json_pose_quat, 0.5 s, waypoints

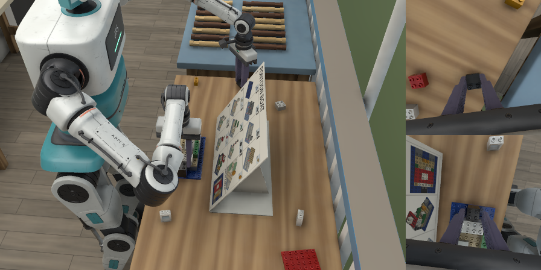R 310 -107 69, 0 -6 -100, -100 6 0, 39. L 519 361 29, 0 0 -100, -48 88 0, 30. Base. Camera 419 -974 1067, -3 70 -71, 100 3 -1
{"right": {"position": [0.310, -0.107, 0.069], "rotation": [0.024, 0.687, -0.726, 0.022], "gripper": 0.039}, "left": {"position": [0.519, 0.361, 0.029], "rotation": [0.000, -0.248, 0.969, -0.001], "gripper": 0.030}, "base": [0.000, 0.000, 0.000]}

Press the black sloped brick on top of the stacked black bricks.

{"right": {"position": [0.290, -0.204, 0.091], "rotation": [0.004, 0.730, -0.684, 0.006], "gripper": 0.050}, "left": {"position": [0.448, 0.312, 0.070], "rotation": [0.001, -0.328, 0.945, -0.001], "gripper": 0.000}}
